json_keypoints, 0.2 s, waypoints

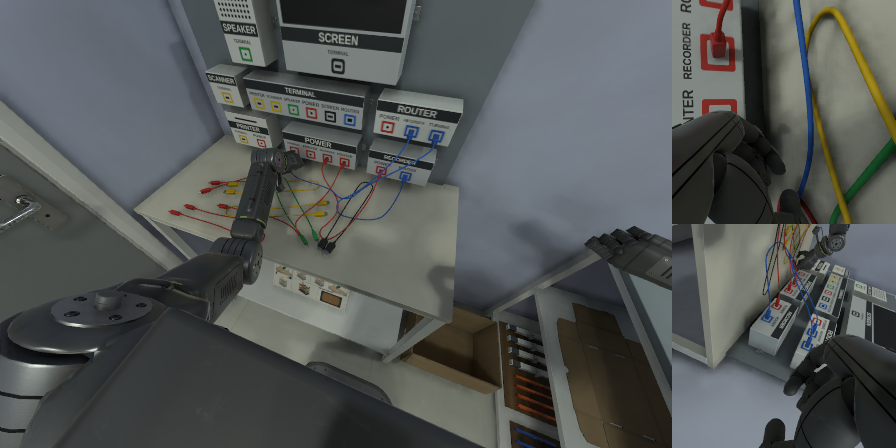R 503 -360 1055, 90 -8 -42, 9 100 0, 13, tips 15 22 90, 15 57 91, 6 36 62, -8 34 55, -18 33 50. L 682 410 868, 38 51 -77, -80 59 0, 7, tips 14 -25 89, 15 -54 91, 5 -36 62, -8 -34 55, -18 -33 50. Base. Head 21 52. Camera 124 26 1395, 57 22 -79, 35 -94 0
{"right": {"points": [394.1, -350.3, 1105.9, 501.1, -376.4, 1055.5, 504.0, -343.7, 1055.4], "thumb": [14.6, 21.5, 90.5], "index": [14.5, 57.5, 91.2], "middle": [5.7, 36.5, 62.4], "ring": [-8.2, 33.7, 55.4], "little": [-17.7, 32.7, 49.8]}, "left": {"points": [637.0, 348.7, 961.0, 671.5, 418.3, 868.5, 693.1, 402.3, 868.5], "thumb": [14.5, -25.5, 89.3], "index": [14.8, -53.8, 90.5], "middle": [5.2, -36.4, 61.7], "ring": [-8.4, -33.7, 55.1], "little": [-17.9, -32.7, 49.7]}, "base": [0.0, 0.0, 0.000], "head": [0.358, 0.908]}

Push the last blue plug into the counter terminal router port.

{"right": {"points": [394.1, -350.5, 1105.9, 501.1, -376.7, 1055.4, 504.0, -343.6, 1055.4], "thumb": [14.7, 21.0, 90.1], "middle": [5.7, 36.5, 62.1], "ring": [-8.2, 33.8, 55.1], "little": [-17.9, 33.1, 49.4]}, "left": {"points": [638.5, 346.7, 946.9, 673.7, 416.0, 854.9, 690.2, 404.4, 854.7], "thumb": [15.0, -31.7, 86.2], "index": [16.2, -46.2, 86.5], "middle": [5.0, -36.4, 60.8], "ring": [-8.5, -33.6, 54.2], "little": [-17.3, -32.8, 49.0]}, "base": [0.0, 0.1, 0.000]}
